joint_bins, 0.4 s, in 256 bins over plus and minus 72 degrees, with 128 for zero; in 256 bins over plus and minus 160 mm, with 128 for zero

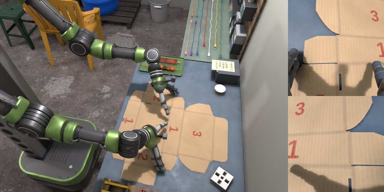R joints -1 30 56 54 -65 61, 763 -111 796, 55 13 -82, 7 -99 -11, 126, tips 0 -102 127, 12 101 129, -12 103 128. L joints 1 29 60 57 -71 60, 755 120 813, 55 -21 -81, -13 -98 16, 126, tips 0 75 145, 12 -74 147, -12 -74 147. Torso joints 594. Base. Camera 797 -524 1684, -16 59 -79, 97 22 -4

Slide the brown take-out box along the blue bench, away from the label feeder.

127 113 151 125 124 136 255 128 128 128 128 128 128 128 128 128 129 114 150 126 123 134 255 128 128 128 128 128 128 128 128 128 128 128 128 128
